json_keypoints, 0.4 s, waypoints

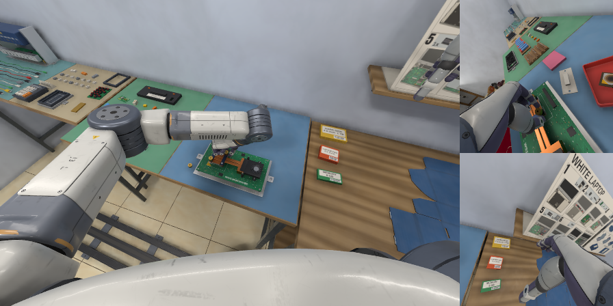R 410 -450 367, 0 0 -100, 62 -79 0, 96, tips 15 -12 123, 21 106 124, 4 106 125, -13 107 122, -28 104 102. L 495 -26 59, 1 -1 -100, -51 -86 0, 9, tips 15 -30 125, 15 -64 126, 7 -43 74, -10 -40 66, -21 -39 60. Base. Head -5 54. Camera 123 -7 563, 59 -5 -81, -9 -100 0
{"right": {"points": [410.0, -449.9, 486.5, 374.2, -404.3, 366.5, 445.9, -495.5, 366.5], "thumb": [15.0, -12.0, 123.1], "index": [21.1, 105.6, 124.2], "middle": [4.0, 106.3, 125.3], "ring": [-12.5, 106.7, 121.6], "little": [-28.1, 104.4, 102.2]}, "left": {"points": [494.5, -24.8, 178.8, 488.1, -38.3, 58.9, 502.7, -13.4, 58.8], "thumb": [15.2, -29.7, 124.8], "index": [15.3, -63.9, 125.8], "middle": [6.5, -43.4, 74.0], "ring": [-9.7, -40.0, 65.9], "little": [-21.4, -38.7, 59.8]}, "base": [0.0, 0.0, 0.000], "head": [-0.089, 0.941]}

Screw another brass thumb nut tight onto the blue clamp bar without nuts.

{"right": {"points": [409.9, -449.9, 486.8, 374.2, -404.1, 366.8, 445.8, -495.3, 366.7]}, "left": {"points": [495.3, -25.8, 180.8, 492.0, -35.1, 60.8, 498.5, -16.2, 60.8], "thumb": [15.5, -37.7, 123.1], "index": [16.4, -55.8, 124.3], "middle": [5.7, -43.6, 73.3], "ring": [-9.8, -40.2, 65.2], "little": [-21.2, -38.7, 59.8]}, "base": [0.0, -0.1, 0.000]}
